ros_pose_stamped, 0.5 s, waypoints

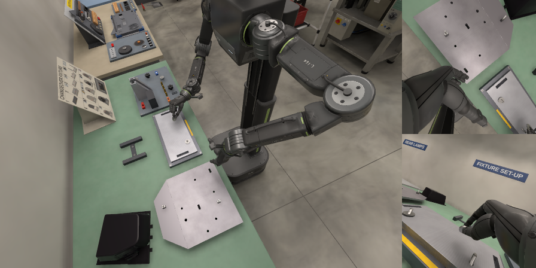R 429 23 956, 52 48 -71, 74 16 65, 0, tips 12 34 104, 14 45 106, 5 38 53, -9 36 48, -18 35 43. L 352 332 1021, 23 -84 -48, -17 -52 83, 81, tips 13 11 103, 17 -89 104, 3 -90 105, -11 -90 102, -24 -88 86. Base. Camera 469 699 1701, -13 -56 -82, -92 38 -11
right_pose: {position: {x: 0.4293, y: 0.0229, z: 0.9559}, orientation: {x: 0.528, y: 0.759, z: 0.372, w: 0.083}}
right_gripper: {position: 0.0000}
right_thumb: {thumb_x: 0.0120, thumb_y: 0.0341, thumb_z: 0.1040}
right_index: {index_x: 0.0140, index_y: 0.0452, index_z: 0.1056}
right_middle: {middle_x: 0.0054, middle_y: 0.0378, middle_z: 0.0533}
right_ring: {ring_x: -0.0087, ring_y: 0.0361, ring_z: 0.0475}
right_little: {little_x: -0.0185, little_y: 0.0351, little_z: 0.0432}
left_pose: {position: {x: 0.3517, y: 0.3316, z: 1.0211}, orientation: {x: 0.861, y: -0.015, z: 0.143, w: 0.487}}
left_gripper: {position: 0.0806}
left_thumb: {thumb_x: 0.0127, thumb_y: 0.0106, thumb_z: 0.1032}
left_index: {index_x: 0.0174, index_y: -0.0890, index_z: 0.1043}
left_middle: {middle_x: 0.0035, middle_y: -0.0898, middle_z: 0.1052}
left_ring: {ring_x: -0.0106, ring_y: -0.0897, ring_z: 0.1022}
left_little: {little_x: -0.0237, little_y: -0.0879, little_z: 0.0857}
base: {forward: 0.0000, left: 0.0000, turn_left: 0.000}

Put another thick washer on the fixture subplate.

right_pose: {position: {x: 0.4386, y: 0.0299, z: 0.9359}, orientation: {x: 0.496, y: 0.761, z: 0.404, w: 0.107}}
right_thumb: {thumb_x: 0.0150, thumb_y: 0.0442, thumb_z: 0.1008}
right_index: {index_x: 0.0157, index_y: 0.0351, index_z: 0.1016}
right_middle: {middle_x: 0.0054, middle_y: 0.0378, middle_z: 0.0532}
right_ring: {ring_x: -0.0088, ring_y: 0.0364, ring_z: 0.0472}
right_little: {little_x: -0.0178, little_y: 0.0342, little_z: 0.0447}
left_pose: {position: {x: 0.3517, y: 0.3309, z: 1.0213}, orientation: {x: 0.861, y: -0.015, z: 0.144, w: 0.487}}
left_thumb: {thumb_x: 0.0126, thumb_y: 0.0104, thumb_z: 0.1033}
left_index: {index_x: 0.0173, index_y: -0.0891, index_z: 0.1045}
left_middle: {middle_x: 0.0038, middle_y: -0.0892, middle_z: 0.1049}
left_ring: {ring_x: -0.0101, ring_y: -0.0891, ring_z: 0.1026}
base: {forward: -0.0004, left: -0.0003, turn_left: 0.000}
